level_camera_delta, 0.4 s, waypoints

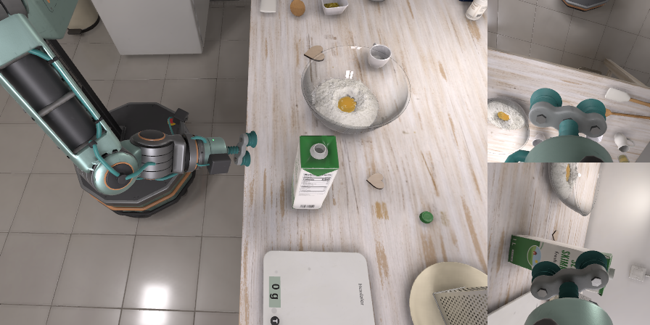R -21 554 313, 87 42 26, 30 -86 41, 40. L -94 382 741, 0 100 0, 4 0 100, 40. Camera 1562, -5 89 45, 100 6 0

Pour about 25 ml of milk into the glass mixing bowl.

R524535493521521478500 L500500500
